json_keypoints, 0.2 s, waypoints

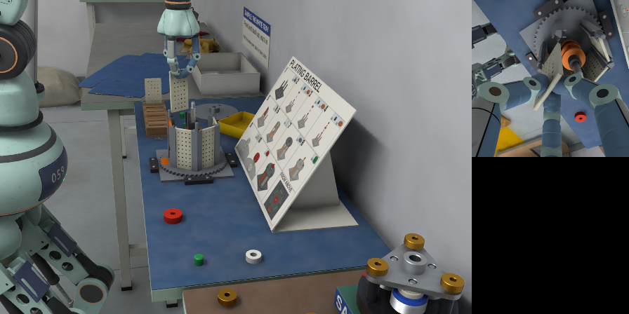R 345 92 224, 0 0 -100, 74 -67 0, 1, tips 0 -10 146, 6 5 145, -6 5 145. Base. Camera 585 -1061 556, -8 90 -43, 99 10 3
{"arm": {"points": [344.4, 91.5, 344.0, 337.0, 98.9, 224.0, 352.7, 84.6, 224.0], "thumb": [0.0, -9.7, 146.4], "index": [6.2, 5.4, 145.5], "middle": [-5.9, 5.4, 145.3]}, "base": [0.0, 0.0, 0.000]}

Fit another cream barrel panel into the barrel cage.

{"arm": {"points": [348.3, 86.8, 326.9, 336.2, 101.0, 207.6, 355.3, 83.6, 206.4], "thumb": [0.0, 6.5, 137.2], "index": [-10.9, -7.1, 132.8], "middle": [11.0, -6.6, 132.3]}, "base": [-0.5, -0.7, 0.000]}
